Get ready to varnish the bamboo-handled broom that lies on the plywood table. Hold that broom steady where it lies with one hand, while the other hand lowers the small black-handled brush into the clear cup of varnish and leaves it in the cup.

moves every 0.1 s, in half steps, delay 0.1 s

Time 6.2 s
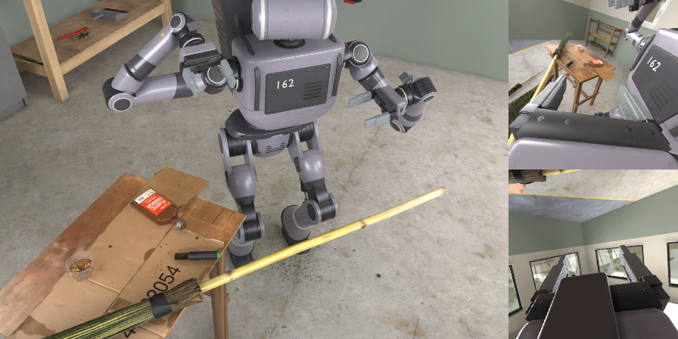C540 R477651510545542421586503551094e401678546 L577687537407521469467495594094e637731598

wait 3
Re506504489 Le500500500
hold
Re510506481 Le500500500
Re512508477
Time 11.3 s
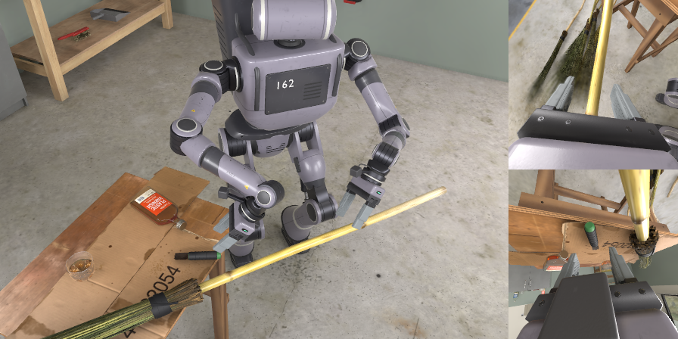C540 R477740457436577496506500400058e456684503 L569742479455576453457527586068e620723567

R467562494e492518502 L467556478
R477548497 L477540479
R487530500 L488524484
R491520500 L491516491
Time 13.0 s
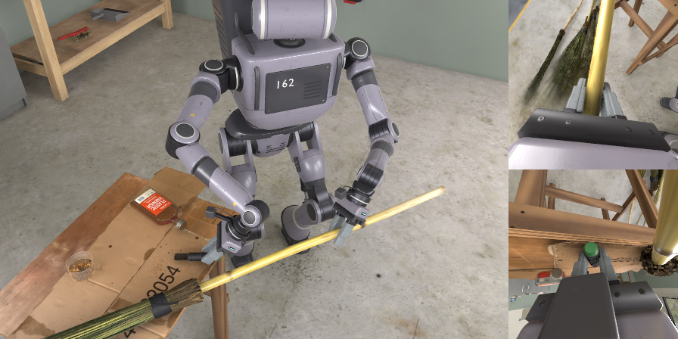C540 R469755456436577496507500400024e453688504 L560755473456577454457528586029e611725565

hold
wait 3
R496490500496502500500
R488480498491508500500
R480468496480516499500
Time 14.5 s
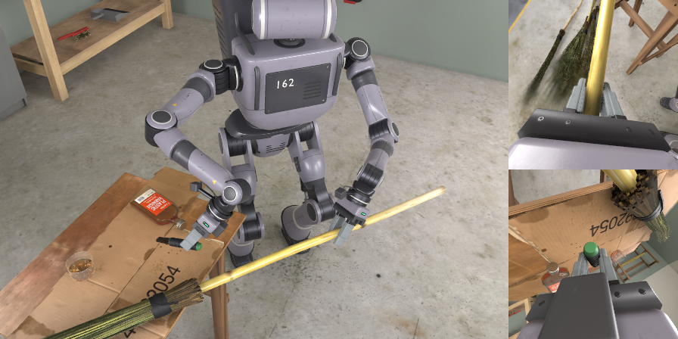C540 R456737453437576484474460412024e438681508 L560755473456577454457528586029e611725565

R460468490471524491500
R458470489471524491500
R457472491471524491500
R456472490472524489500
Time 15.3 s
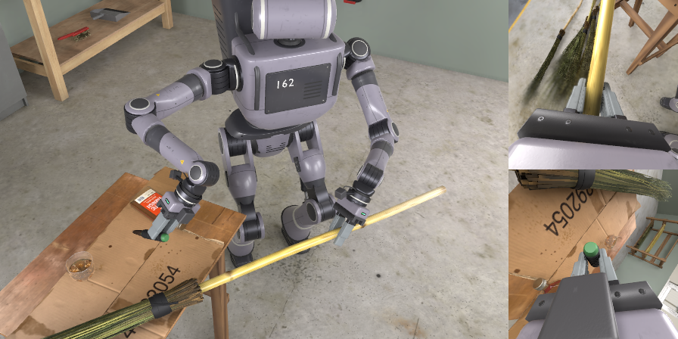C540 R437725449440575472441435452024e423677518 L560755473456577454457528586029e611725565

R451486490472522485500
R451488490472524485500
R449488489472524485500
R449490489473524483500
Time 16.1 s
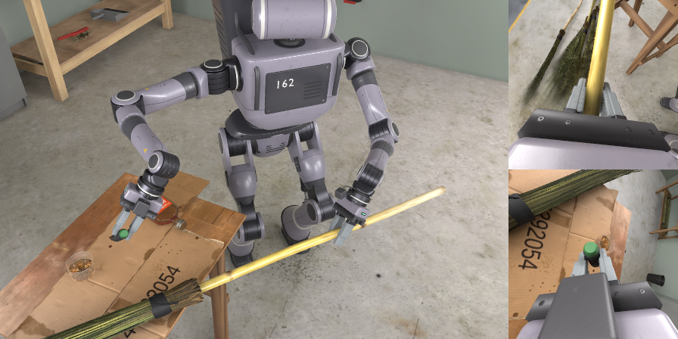C540 R416720445446574460419442503024e411679530 L560755473455577454457528586029e611725565

R451494490475522480500
R449494489475522480500
R449494489476522481500
R451496490477522479500
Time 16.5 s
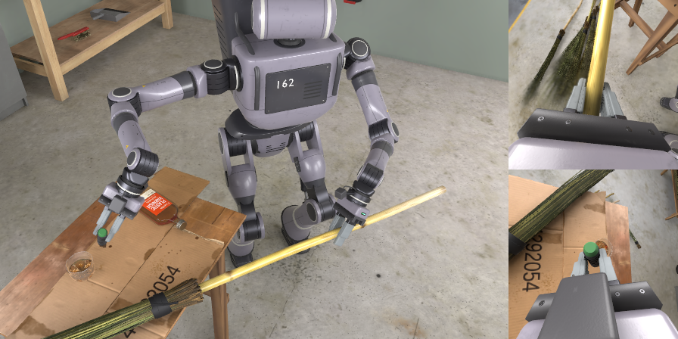C540 R405719442450574455414457527024e408679535 L560755473455577454457528586029e611725565

R456496490477522479500
R462494491481518481500
R470496493487514486500
R480498496491508491500
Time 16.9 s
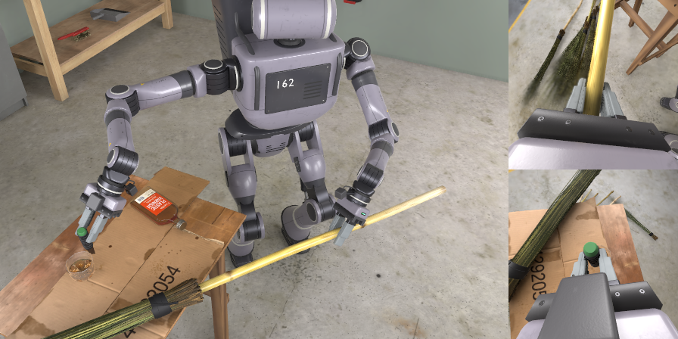C540 R396718440453573451414476546024e406679538 L560755473455577454457528586029e611725565

R488498498494506494500
hold
R498500499
R498500499500500500500
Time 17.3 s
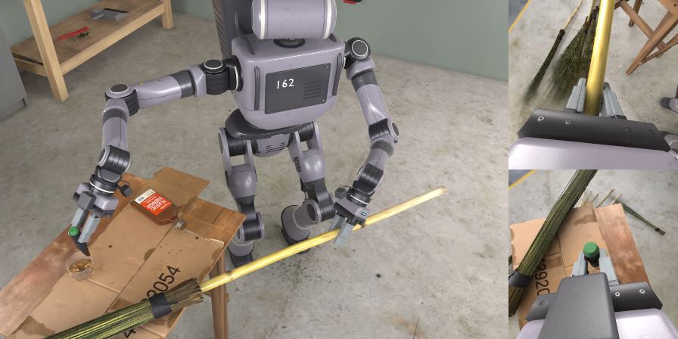C540 R392718440454573449416482551024e405679539 L560755473455577454457528586029e611725565

hold
hold
R485514494
R472532489
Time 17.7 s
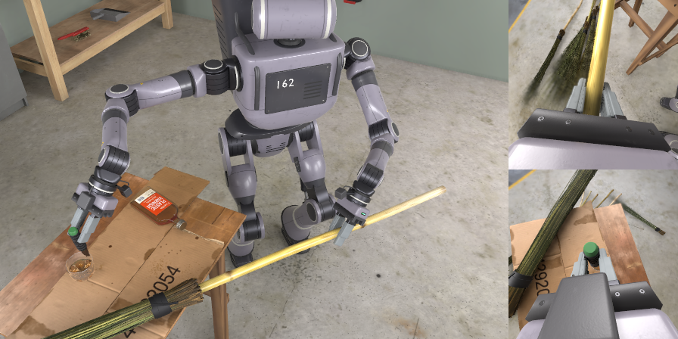C540 R392718440454573449416482551024e405679539 L560755473455577454457528586029e611725565

R470554489
R480568491498500499500
R490560493
R499542493
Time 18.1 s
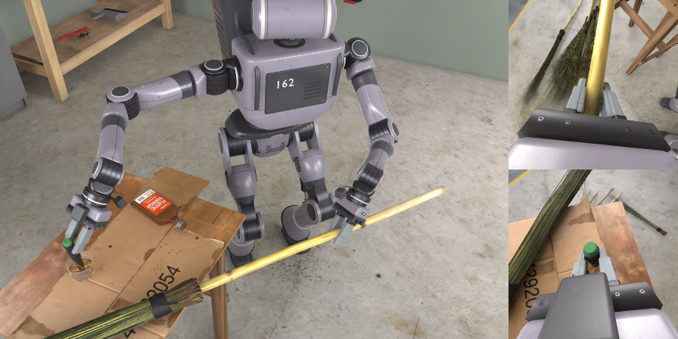C540 R386728438454573449416483551024e406681537 L560755473455577454457528586029e611725565

R502526492
R502518492
R501510494
R501506498
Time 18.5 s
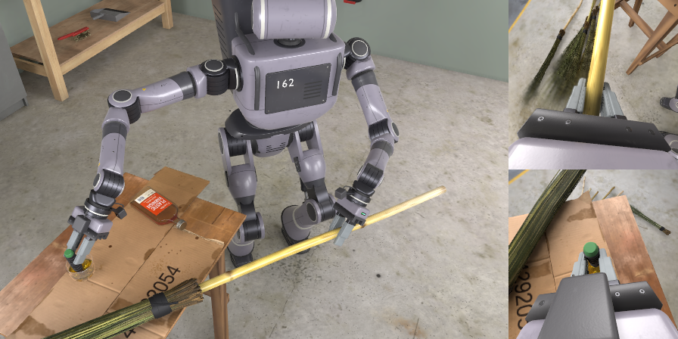C540 R386735436455573449416483551024e407682535 L560755473455577454458528586029e611725565

R500506500
hold
hold
R500506500503500499534
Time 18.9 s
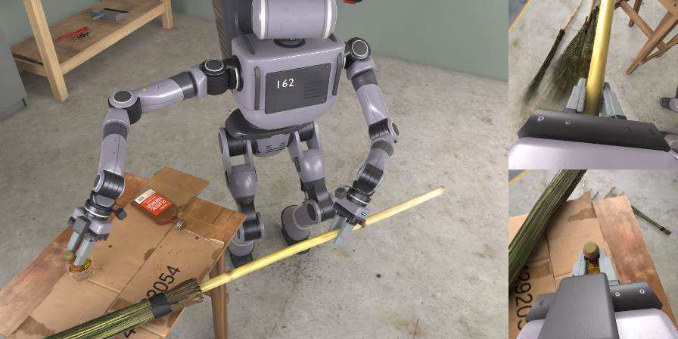C540 R386735436454573449416483551024e407682535 L560755473455577454458528586029e611725565

hold
hold
R500506500500500500500
hold
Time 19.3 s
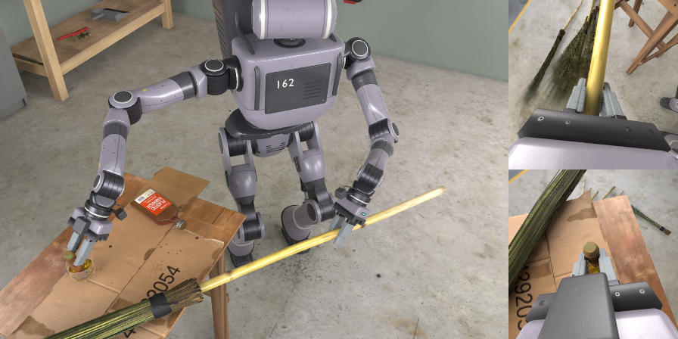C540 R386735436454573449416483551024e408682535 L560755473455577454458528586029e611725565

R500502500
hold
hold
R503494504
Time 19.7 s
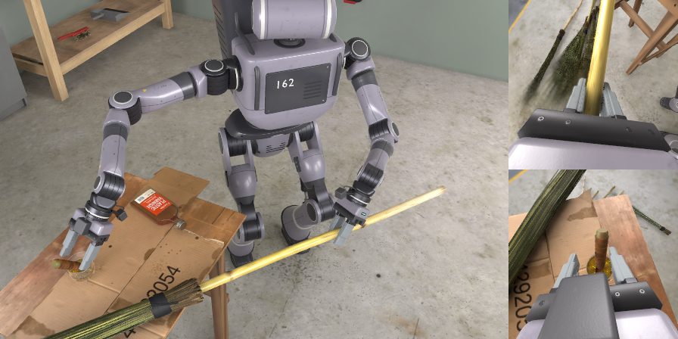C540 R387736436454573449416483551058e408682535 L560755473455577454458528586029e611725565

R510484512
R519464524
R530444534
R535428541
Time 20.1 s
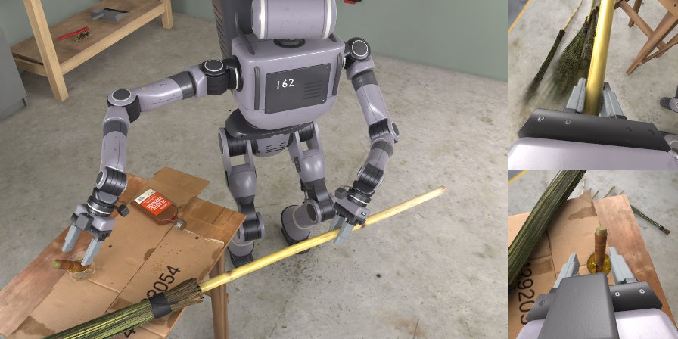C540 R389732438455573449416483551058e406681537 L560755473455577454458528586029e611725565

R535422541
R529432536
R519452524
R511474513 L500500500500500500539
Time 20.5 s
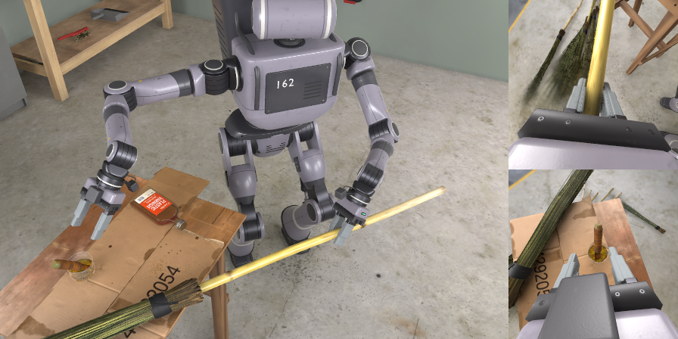C540 R396717446454573449416483551058e402679544 L560755473456577454458528586029e611725565

hold
hold
R500500500
hold
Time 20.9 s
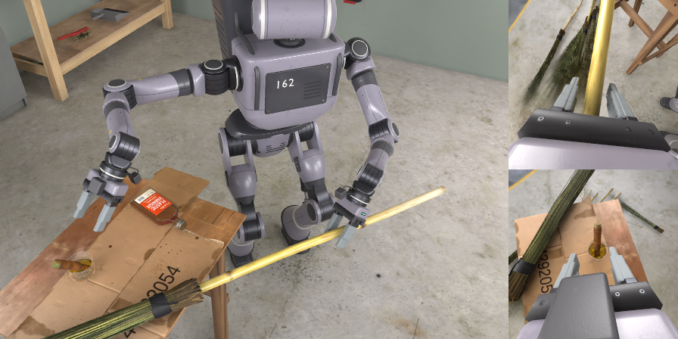C540 R397713448454573449416483551058e402679545 L560755473456577454458528586067e611725565

hold
L503494504
L509482509
L519462519
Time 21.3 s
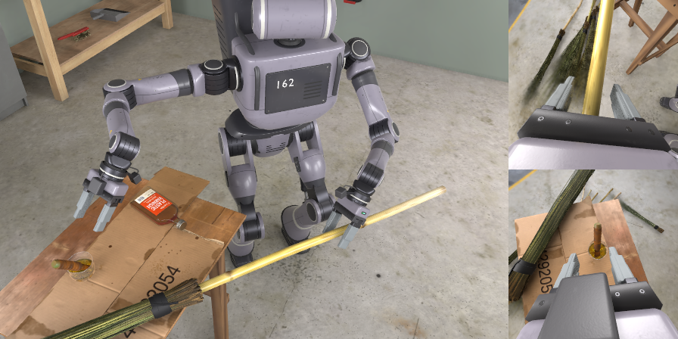C540 R397713448455573449416483551058e402679545 L561754474456577454458528586068e612725565

L531440532e535500514
L537426540
L538424543
L533432536
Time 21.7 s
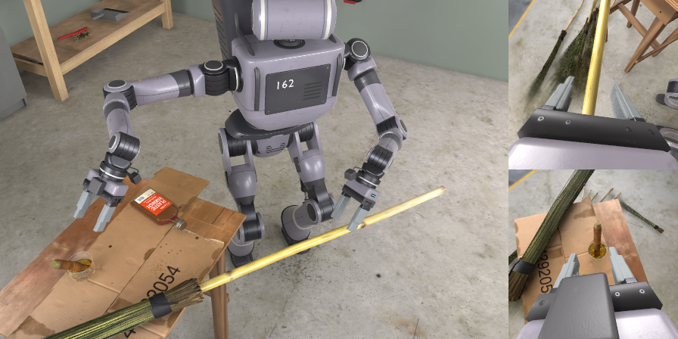C540 R397713448454573449416483551058e402679545 L568742481456576453457528586068e619724568

L523452526
L513474514
L506490506
hold
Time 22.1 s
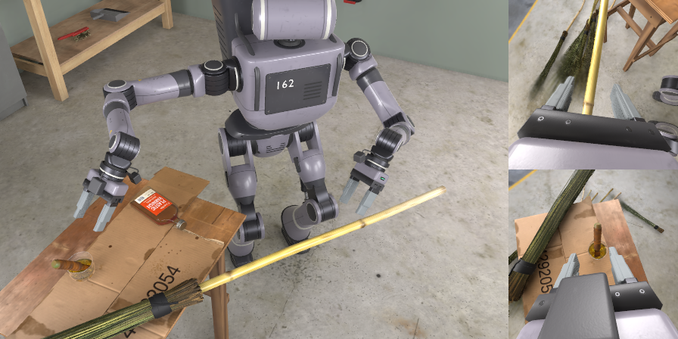C540 R397713448454573449416483551058e402679545 L572733485456577453457528586068e625721570

hold
hold
hold
hold
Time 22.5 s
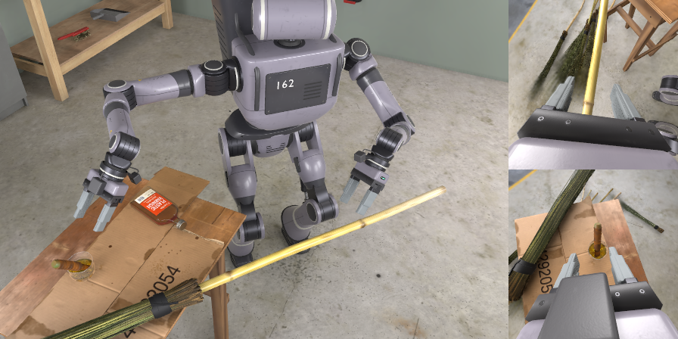C540 R397713448455573449416483551058e402679545 L572733485456577454457527586068e625721570

hold
hold
hold
hold
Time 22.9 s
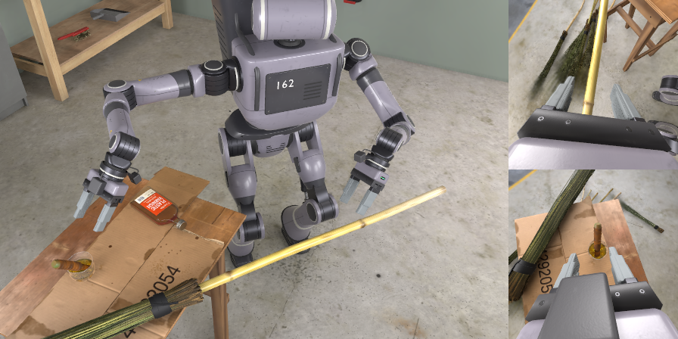C540 R397713448455573449416483551058e402679545 L572733485456577454457527586068e625721570

done
